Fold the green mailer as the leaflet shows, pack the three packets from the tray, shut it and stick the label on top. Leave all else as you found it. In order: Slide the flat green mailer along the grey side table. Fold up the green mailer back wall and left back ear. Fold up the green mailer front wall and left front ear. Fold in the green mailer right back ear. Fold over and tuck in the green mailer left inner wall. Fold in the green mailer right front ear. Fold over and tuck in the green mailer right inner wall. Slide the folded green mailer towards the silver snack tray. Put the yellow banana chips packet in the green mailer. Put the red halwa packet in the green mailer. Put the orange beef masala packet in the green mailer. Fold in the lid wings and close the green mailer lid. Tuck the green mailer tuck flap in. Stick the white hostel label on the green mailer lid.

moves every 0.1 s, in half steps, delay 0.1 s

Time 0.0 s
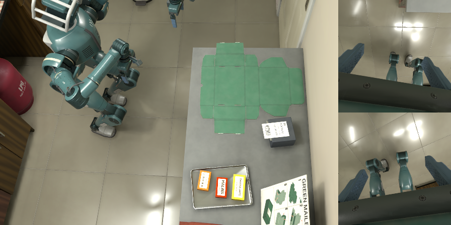C563 R397904510501600501470501405110e348862454 L459896583500600500470500404110e405853634

hold
B503498502
B509493506
B519487511
B528480517
B536475522
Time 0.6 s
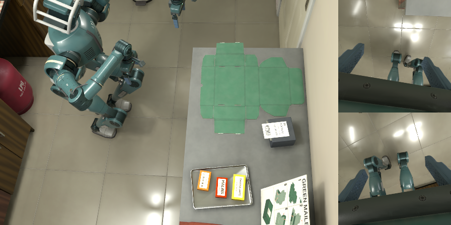C563 R402903507501600501472501404110e353862451 L463896582500600500472500404110e407853632

B542471526
B547468528
B549466530
B549466530
B547468529
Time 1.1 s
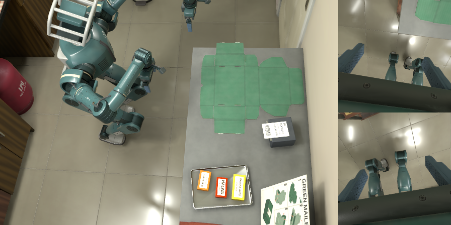C563 R427904494501600501482501402110e382862434 L479896574500600500482500402110e418853620

B544470527
B538474523
B530479519
B522484514
B513491508
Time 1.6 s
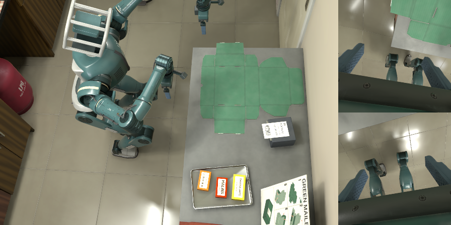C563 R448904485500600501491501400110e411862421 L494896570499600500491500400110e430853609

hold
hold
hold
hold
hold
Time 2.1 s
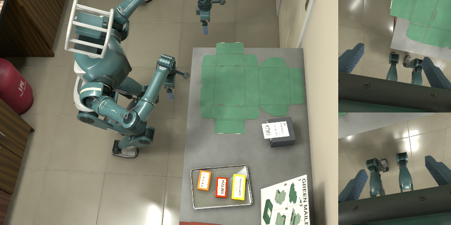C563 R450904484500600501491501400110e415862419 L495896569500600500492500400110e431853607

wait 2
E499512
E496533
E494551
E494551
hold
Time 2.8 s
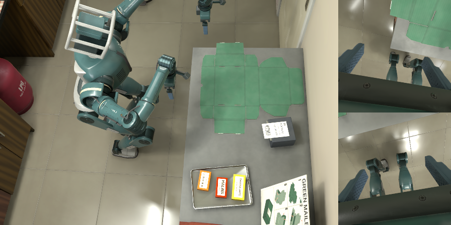C563 R451904484500600501491501400110e415862419 L495896569500600500492500400110e432853607

hold
hold
hold
hold
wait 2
R539510483497502492460 L526516498499498492460
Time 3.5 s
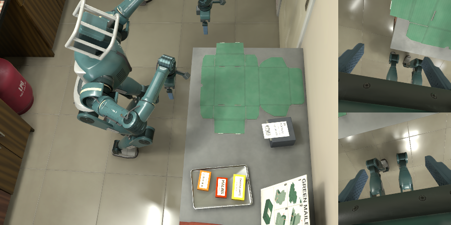C563 R451904484500600501491501400110e415862419 L495896569500600500492500400110e432853607

R579522463497504484460 L552530496500496482460
R598528454496506480460 L566538495500494480460
R598526454496506478460 L566536495500494480460
R597524456496504478460e508512501 L564536495500494478460
R599526456494504478460 L564538495500494478460
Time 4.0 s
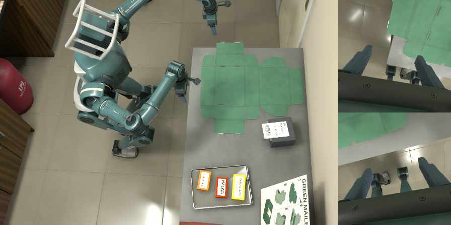C563 R469908476513599498488500401082e417866418 L507903568513599500495501400078e435857605

R599526456494506478460 L564538495500494478460e515516483
R597526456496506478460 L564536495502496478460
R597524456496504478460 L562536495502496478460
R599524458494504478460 L562536495500494478460
R599526458494504478463 L564536497500494478467
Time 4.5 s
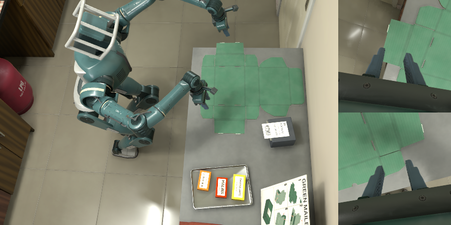C563 R494915464531595494483499401037e420871420 L524913567532595502500502400033e440862600

R597526456496506476500 L564536495500494478500
R597526456496506476500 L562538493500494478500
R597524458496504478500 L562538493500494478500e517532468
R599524460494504478500 L560542495500496480500
R597526458494504478500 L556544495500496480500
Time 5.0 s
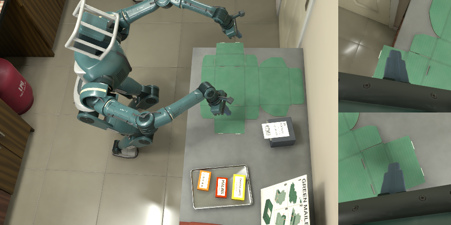C563 R520922453548587488478499403000e427878426 L541923566549587505507502400000e445871593

R593538462496504478500 L550552498500494478500
R586550469496506476500 L542558499500494478500
R569572480496506476500 L534564497500494478500e510552495
R549582492496504478500 L526562498500496480500e508550499
R526558498497502486500 L514540499501498488500
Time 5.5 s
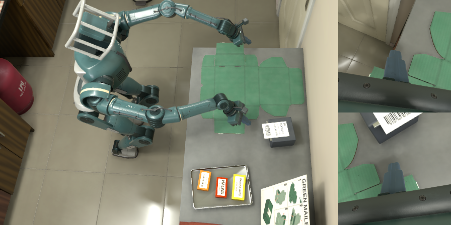C563 R543934443562576482472500404000e435889438 L553937565565576508512500401000e448883587

R510520501
L500498500500500498500
R500500502
hold
R500504500 L498502500
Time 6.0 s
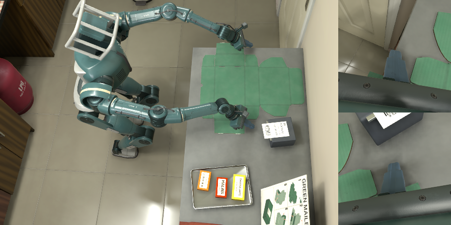C563 R546941443567572480471500404000e436894441 L555942565569572509513500401000e449887587

R496516504 L496518498
R493528511 L492532497
R485522509 L484528497e498504518
R474514506 L474514500e499494530
R460516507 L462516501e493486539
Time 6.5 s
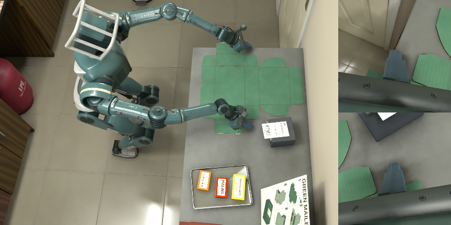C563 R545944444568571480471500404000e435895439 L554945564570571509513500401000e449887589

R448516506 L450516502e488486549
R431516510503500508500e471474444 L430516506501498508500e483482562
R413516513503500512500 L414514509499498512500
R405516514503502512500 L407514512499500512500
R409516514503502512500 L413516513499502512500
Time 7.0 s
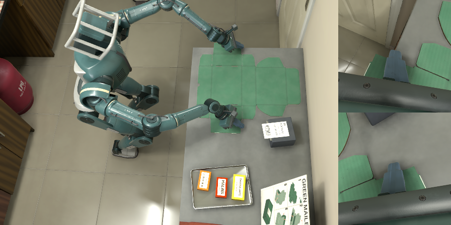C563 R531943446567571480471500404000e429888426 L540945566570571509513500401000e445882603

R409516512 L413516515499500512500
R407516512503500510500 L413514515499500512500e472480548
R407516512503502512500 L413516515501500512500e472480545
R407516512501502512500 L413514513501500510500e470486545
R407514514501502512500 L413514513499500510500e469488543
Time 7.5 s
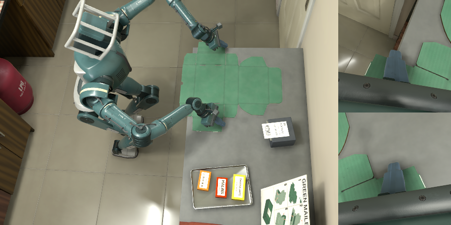C563 R509943449563575481471501404000e418884413 L519945569566575508512500401000e437876617

R411514511 L417512513499500512500
R442514507503500508500 L445512509
hold
hold
R494512499
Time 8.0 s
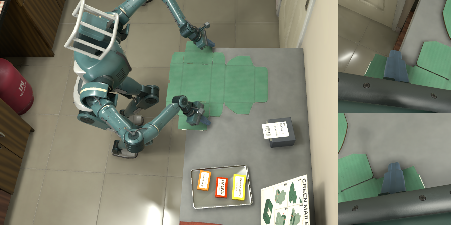C563 R493943452561577482471501404000e412883407 L504945571563578507512499401000e431874625

hold
R496506500502504506540 L496510500499498506500
R501474512511520507540 L500506500485488513500
R504442528521538508540 L504502500472478522500
R493440559527546506540 L506496500466472525500
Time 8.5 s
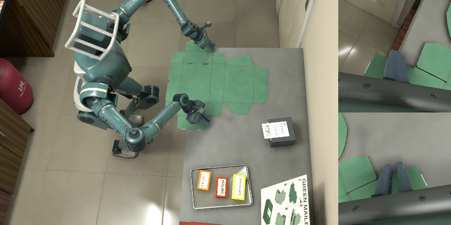C563 R493940453556580481461505408017e413882408 L504945571558581505518494402000e431874626

R473468581529548506540e540476549 L508492499464470525500
R459490590529548506540 L510490499464470523500
R455496592529548506500 L512490499464472523500
R456500594529548508500 L512490497464472523500
R458500594529548508500 L512492497464470523500
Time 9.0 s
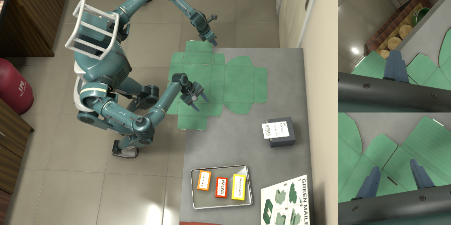C563 R484933475543588481426522437062e422877420 L507943571539592489546470416000e431877627

R457500592529548506500 L510494497464470523500e504512500
R455500592529548506500 L512494497464472525500
R455502592529548506500 L512494495466472523500
R461508592531548505500 L511498493466472523500
R479530580531548505500e522518542 L511498493464470523500
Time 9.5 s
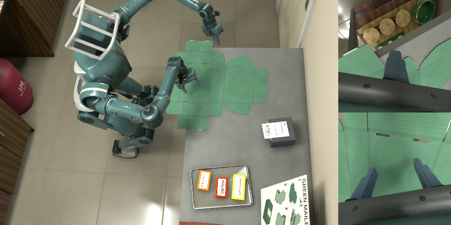C563 R473933500530595489406528481070e431878433 L510941570525591467573461444000e432881627

R497554564527544506500 L513498493464470523500
R507552538516528503500 L513500493464472523500
R507536513 L511500493464472523500
R506524501 L511500493466472523500
R506524500 L513500493466470523500
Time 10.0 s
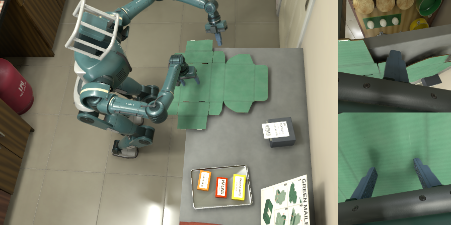C563 R472943511525597497404526510070e435884441 L513941568518581444592466480000e434889626

R506516500 L513502493464470523500e500524502
L511502487466474523500e498522500
L504500452479484514500e505510492
L493494418e509494485
L486468427e503474492
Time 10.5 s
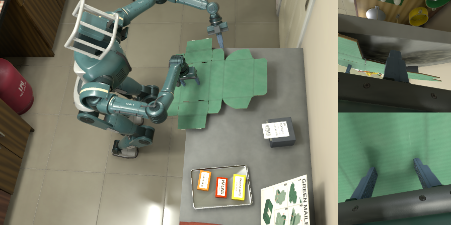C563 R472944511525597497404525510070e435884441 L515940560518568429598481507000e434894626

L480442453
L473430446
L477436438
L484466433
L495498436
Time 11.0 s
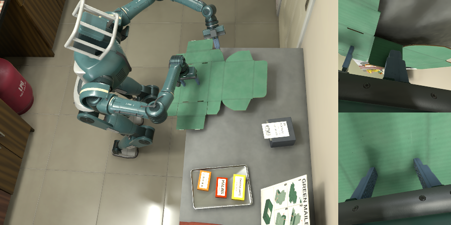C563 R472944511525597497404525510070e435884441 L509926545519568429598480507000e435886624

L499516442e518496470
R506516500 L500518450e516496473
L501498486
L500480526
L500470550
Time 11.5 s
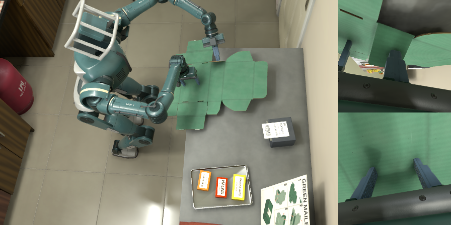C563 R472944511525597498404525510070e435885441 L508926535518568429598480507000e439884618

L500478554
L512520553
L524566548
L527592516e511540489
L524586480e520536472
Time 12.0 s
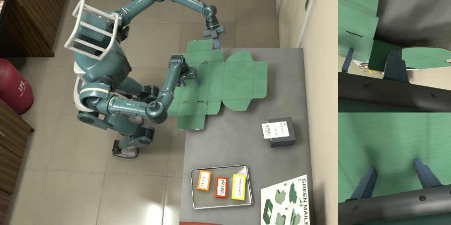C563 R472944511525597497404525510070e435885441 L510929547518568429598480506000e435887624

L512560457e521524468
L500530454496500500500e516514477
L493492466482504500500
L491470485468508501500
L490458501462510501500
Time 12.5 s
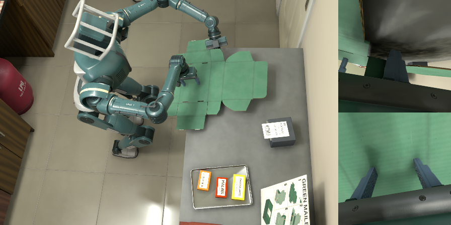C563 R472944511525597498404525510070e435885441 L512939539517562423598481506000e439894619

L482452501462510499500e482548524
L466448503462510499500e473552532
L448452506464510501500e463556539
L436466507470510501500e457552542
L439480513480508500500e457546538
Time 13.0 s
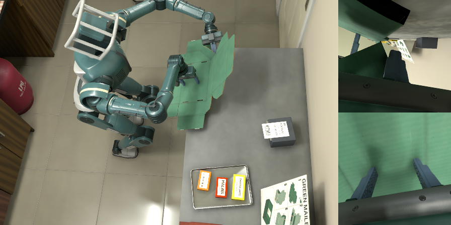C563 R472943511528596497405528510069e435884441 L503929540511534407598482505000e433907626

L472484545488506501500
R508518495500498506500 L504486576498504502500e479510518
R507512493501490510500 L508492576520506502500e497482510
R507506491499478514500 L495498557542510503500
R507500489499470514500 L486498543552512500500
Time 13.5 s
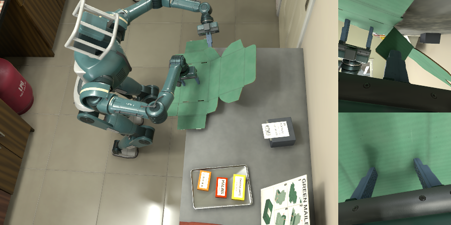C563 R472944512523597500403523506070e435885441 L499925554506536407598482499000e426911633

R505496490501468514500 L483498542550510500500
R501490494501470514500 L488498527532506501500
R500490494499472514500 L497500510
R500494496499480508500 L500502500502500500500
R500498500500492502500
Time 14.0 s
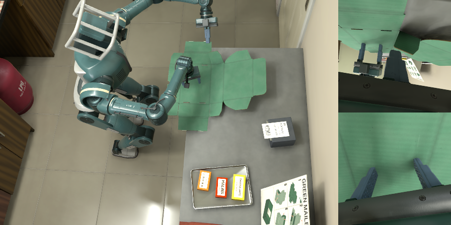C563 R473942510509599504402510481070e435886440 L496924561501561421598485489000e428902633

L500500500
hold
R502500498
hold
R509496487500506502474 L479500492508506495500
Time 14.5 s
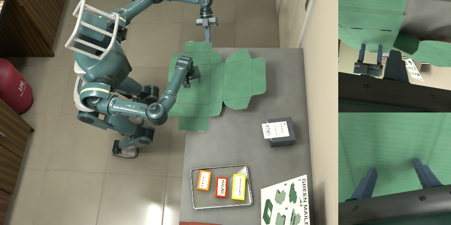C563 R473942510509599505403510479070e435886440 L496924561501561421598484489000e427902633

R523488464500516506500 L442500477519514488500
R536488445501524508500 L415500465529520484500
R537496437501526508500 L406502460533524481500
R537504437499526508500 L408508457533524481500e493474509
R537508435499528508500 L410512453531524481500e504474498
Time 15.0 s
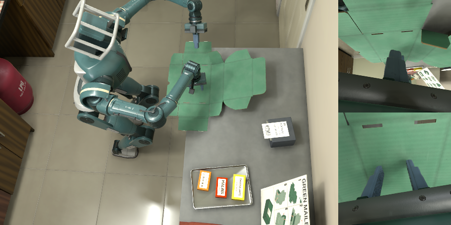C563 R480940498504600504400504496044e434886436 L478925553499577436592476470000e424898637

R526514450501522508500 L412516451531524483500
R512524475500510504500 L413518449531526483500
R504528496 L413518449531526481500
R500528502 L413520449531524481500
R500524500 L415520447531524483500
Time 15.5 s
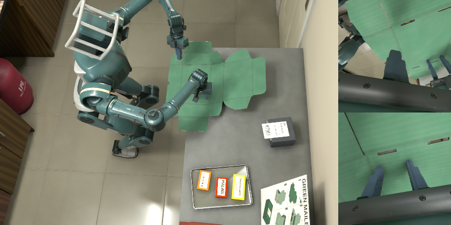C563 R484944490500600504400500508044e433889434 L455929540502592460578474443000e429892633

L417522447533524483500
L423532448533524481500e556464403
L434546449531524481500
L456566457531524483500
L485586469531524483500
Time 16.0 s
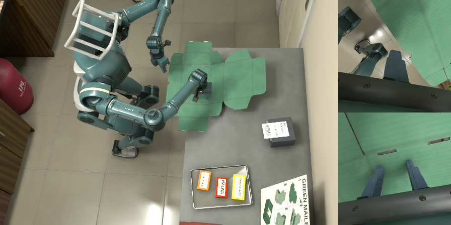C563 R484944490501600503400500508044e433889434 L435938526512598487559482421000e443885610

L512582479522518480500
L533560489510508477500
L536520495500502480500
L530472498
L528440498e493462513
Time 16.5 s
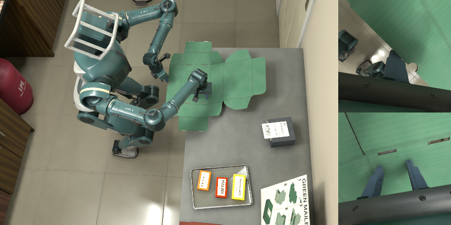C563 R484944490501600503400500508044e433889434 L438952523528596498548484414000e448888593

L542432495e491456513
L551434492
L557436491
L569448490
L584462491
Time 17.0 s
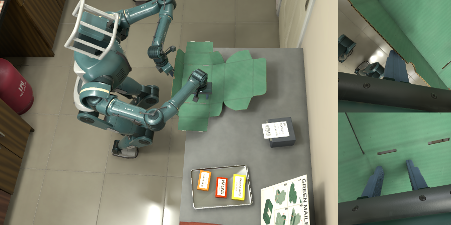C563 R485944490501600503400501509044e433889434 L447937522529596498548484414000e446879597

L592488490
L596518490
L560522501490498501500
L500498520472498506500e483516566
L453482540461498511500e465518611
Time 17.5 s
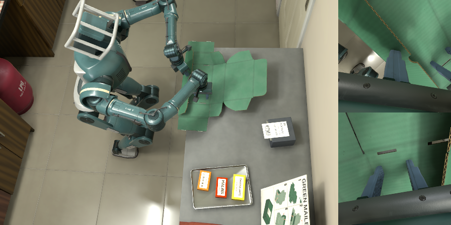C563 R485944490501600504400501509044e433889434 L467936521527596493549480415000e447882597

L438486553455496514500e448530627
L445500563455496516500
L456512570455498516500
L466520577455498516500
L475522580455496516500
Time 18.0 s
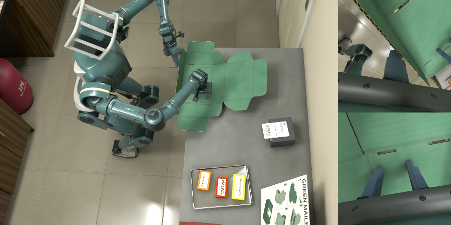C563 R485944490501600504400501509044e433889434 L453935536516589456554455429000e431891630

L483522580457498516500
L489522581457498516500
L497516564467498511500
L501508532482498505500
L502502506
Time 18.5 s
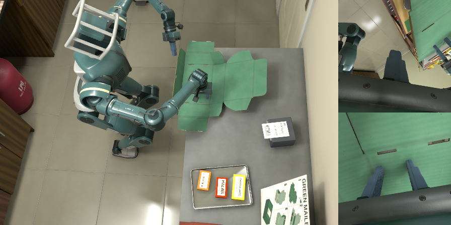C563 R485944490501600503400501509044e433889434 L449939556509569429562440450000e399898652

hold
hold
L526492500502502500500
L550482502500504500500
L562478503500506500500
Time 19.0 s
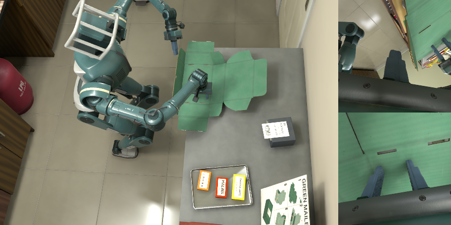C563 R485944490501600504400501509044e433889434 L453938556508569428562440449000e399899652

L560478499500506500500
L558472469e563496467
L549470434e577492455
L521482410
L493494412502498502500
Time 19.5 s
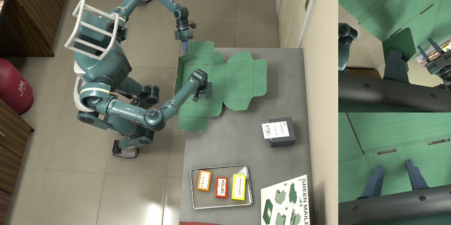C563 R485944490501600503400501509044e433889434 L466932550505569428560440447000e414899645

L483482445506494505500
R496518500 L486460481513490509500
R496494500 L492448501517488513500
R496468500 L492450503517488513500
R498464500 L494468502511492507500
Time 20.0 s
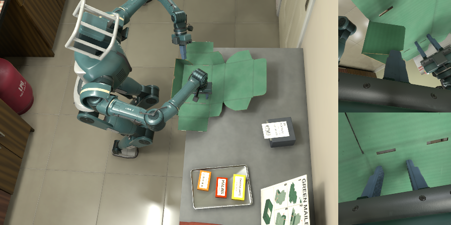C563 R484943490500600503400500508044e433889434 L463923538505576436568451446000e423894638

hold
hold
hold
hold
hold
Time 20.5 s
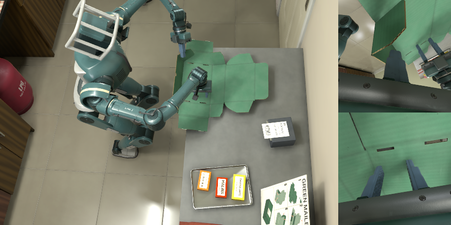C563 R484940490500600504400500508044e432887434 L463920538505578438570453446000e425891637

hold
R500502498500498500506 L504500496504498502540
R499514488500488500500 L522498472518484500540
R498524470500472500500 L540498449536468501540
R495520442500454498500 L543514442544460500540e571432394
